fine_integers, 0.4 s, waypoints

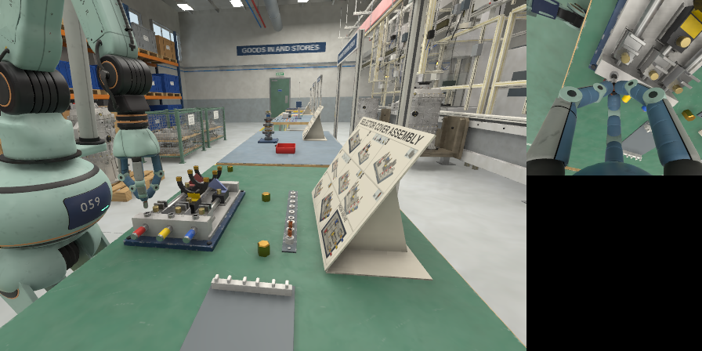R 296 -71 918, -1 -1 -100, 100 0 -1, 4, tips 0 -10 146, 8 4 146, -10 5 146. Base. Camera 646 -556 1120, -14 95 -29, 99 14 -2
29583,-7093,91806,-22243,-22173,138,420,0,-1020,14575,804,442,14618,-962,520,14610,0,0,0

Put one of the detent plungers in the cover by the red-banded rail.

29645,-7200,91474,-22246,-22176,142,0,0,-101,14077,-501,-280,13788,353,-212,13780,-2,5,2
